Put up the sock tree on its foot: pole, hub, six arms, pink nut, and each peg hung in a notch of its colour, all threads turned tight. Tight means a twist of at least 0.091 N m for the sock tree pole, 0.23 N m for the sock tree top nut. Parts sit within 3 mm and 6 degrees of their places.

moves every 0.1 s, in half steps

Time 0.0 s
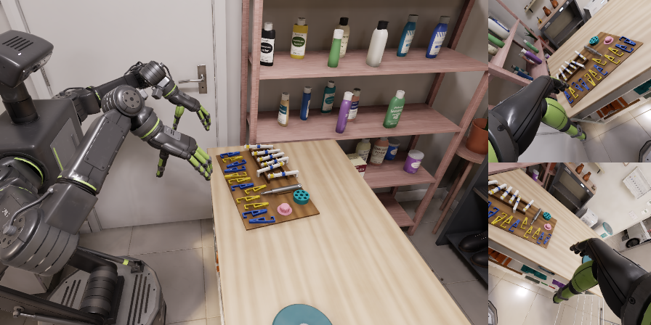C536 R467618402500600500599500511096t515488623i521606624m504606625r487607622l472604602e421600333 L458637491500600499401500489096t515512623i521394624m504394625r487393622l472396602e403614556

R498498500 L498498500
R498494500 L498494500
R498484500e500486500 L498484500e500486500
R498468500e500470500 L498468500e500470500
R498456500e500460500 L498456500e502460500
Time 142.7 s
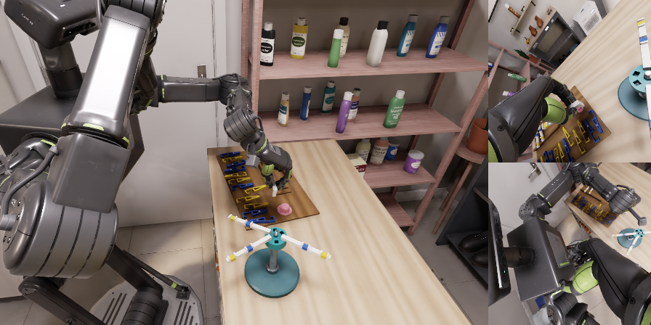C536 R441556385418556512551560561049t515515624i521579625m504579625r488580622l473582610e455561305 L526638412497599511400498491006t515463624i524442625m506443625r490457556l478458551e496596482

L492482398501508504500t501487496i499506498m499507497e513480400
Re500502498 L493484402500506502500e506466403
L492490408502506502500e500468408
L492500428t501485495m500508496
L494516460t501486496m500507497
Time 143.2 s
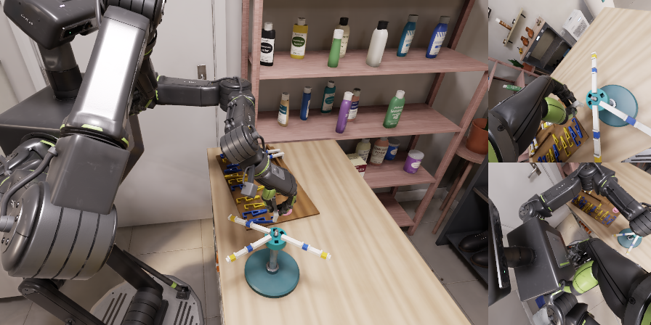C536 R441556384418556512551560561049t515515624i521579625m504579625r488580622l473582610e455561305 L524635386495599514400495497006t515464624i524442625m506443625r490457556l478458551e497590457

L497518486
L500508500
hold
L498498502500500500500
hold
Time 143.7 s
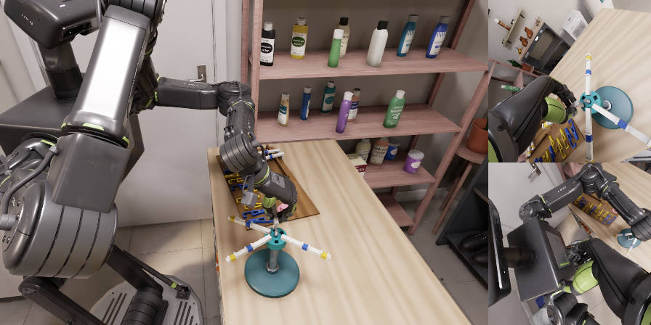C536 R441556385418556512551560561049t515515624i521579625m504579625r488580622l473582610e455560305 L524638384495599514400495497006t515463625i524442625m506442626r490457556l478458551e497592455

hold
hold
L499498504
L498498509
hold
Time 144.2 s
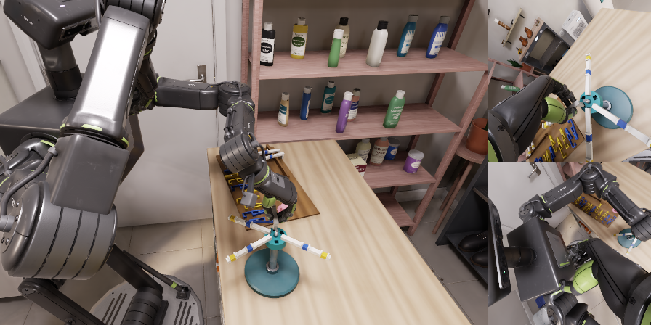C536 R441556385418556512551560561049t515515624i521579625m504579625r488580622l473582610e455560305 L524638384495599514400495497006t515463625i524442625m506442626r490457556l478458551e497592455

hold
L498498502
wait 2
L497500505500506498500
L497504505501512494500
L499506504501510494500
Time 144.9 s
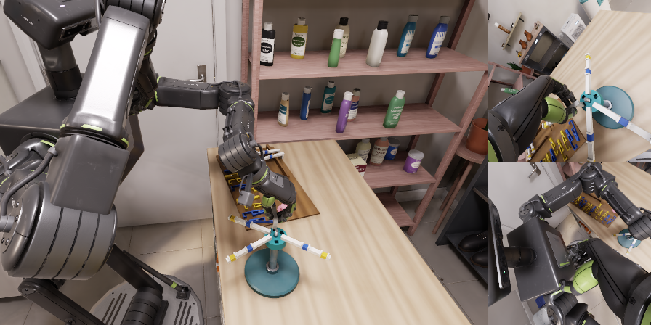C536 R441556385418556512551560561049t515515624i521579625m504579625r488580622l473582610e455561305 L524639385497599514400497501006t515463625i524442625m506442626r490457556l478458551e497592457

L498506502499506496500
L498504502500504498500
L500502502
L502500502
L500500502
